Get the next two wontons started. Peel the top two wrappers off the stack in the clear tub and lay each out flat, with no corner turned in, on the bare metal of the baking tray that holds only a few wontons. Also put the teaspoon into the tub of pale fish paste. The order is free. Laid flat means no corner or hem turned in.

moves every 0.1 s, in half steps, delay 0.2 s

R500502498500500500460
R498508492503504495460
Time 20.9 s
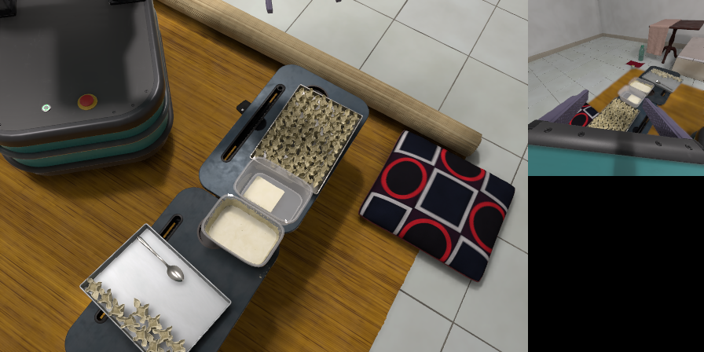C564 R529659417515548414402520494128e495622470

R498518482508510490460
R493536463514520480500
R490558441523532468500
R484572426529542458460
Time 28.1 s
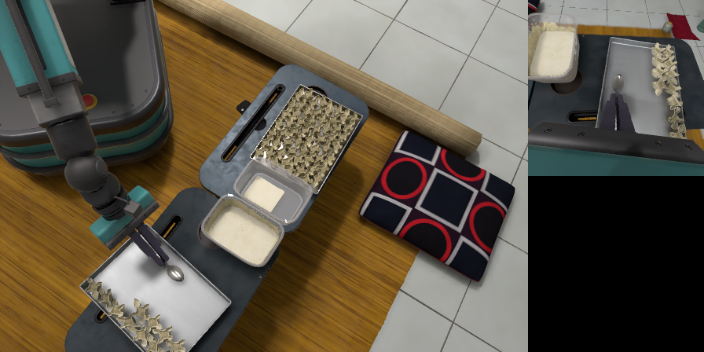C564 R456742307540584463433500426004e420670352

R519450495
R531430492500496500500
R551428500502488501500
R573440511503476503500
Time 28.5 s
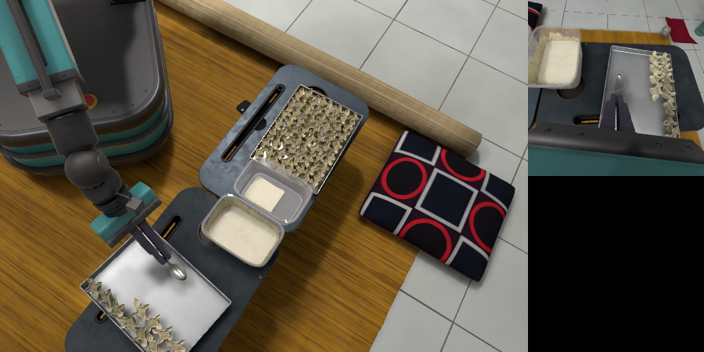C564 R459734307540584463433499426004e421664352

R588466524503466503500
R597486534503456503500
R598496540503452505500
R597498542503452505500
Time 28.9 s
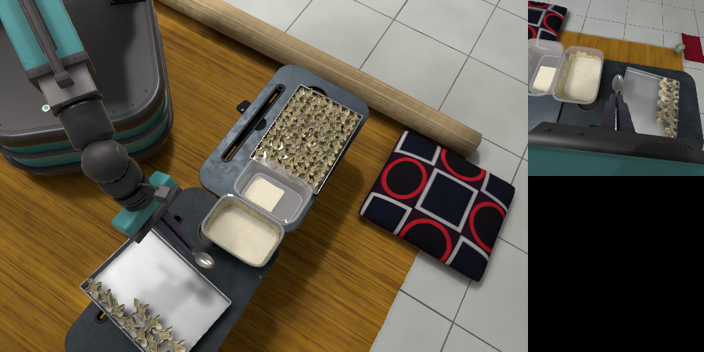C564 R474723310543586473448499414004e431653349

R591498544503456503500
R580494542502458501500
R560496533502468501500
R538498522502480500500
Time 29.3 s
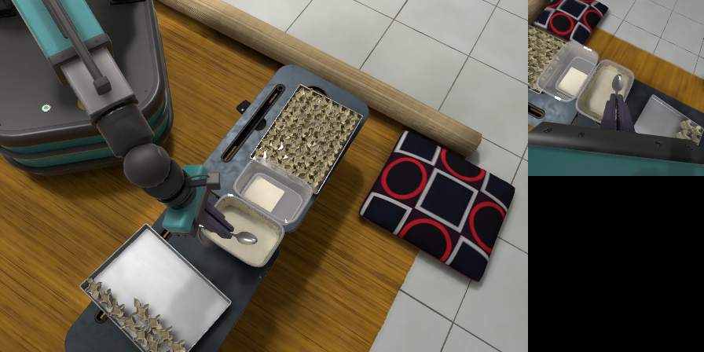C564 R494721319546588490480499402004e447651345

R516500508
R505502503
R500502500500500500500
hold
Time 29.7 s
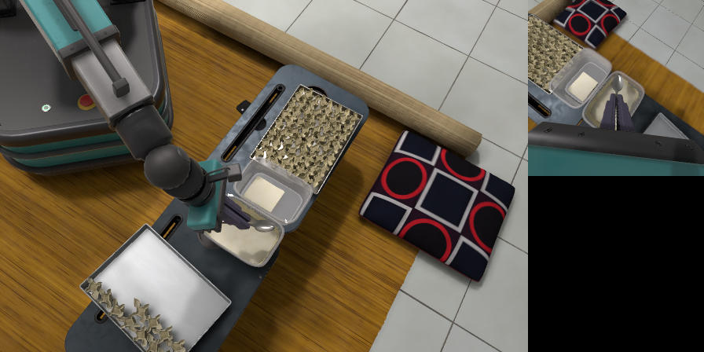C564 R501721323547588496492500400004e455651344

R500504498
R502514500500500502500
R502524500501500504500
R504538499500500508500
R504546499500500510500
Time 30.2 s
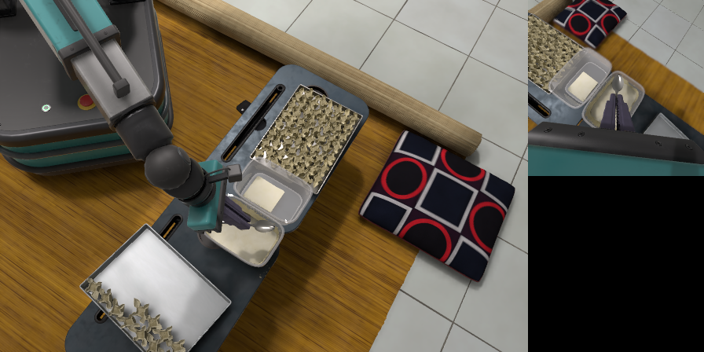C564 R502721323546589496492500400004e455651344

R503542497
R501532498501500504500
R502524500
R500522500
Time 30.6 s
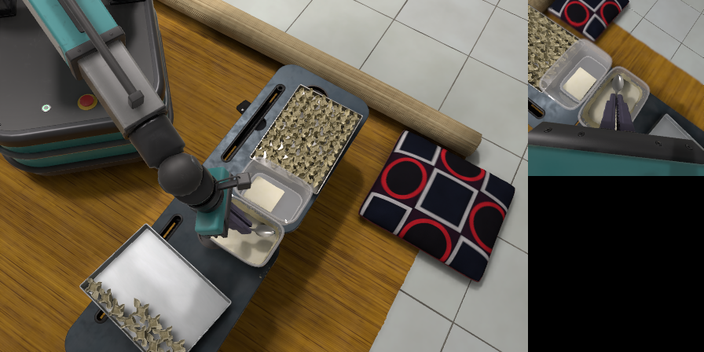C564 R502729322541591497492500400004e459657343

R500522500
R500520500500500500516
hold
R500504500
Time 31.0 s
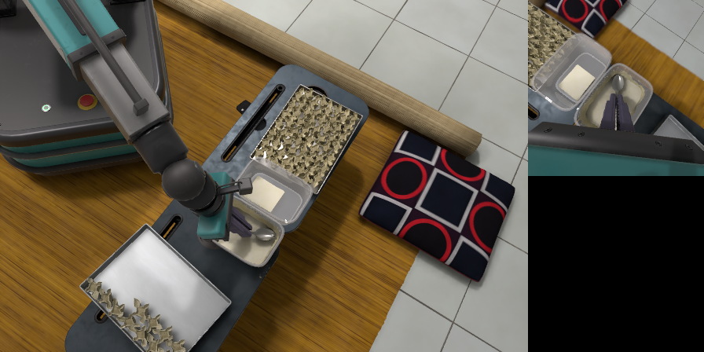C564 R503734322541591497492500400004e460661342

hold
hold
hold
hold
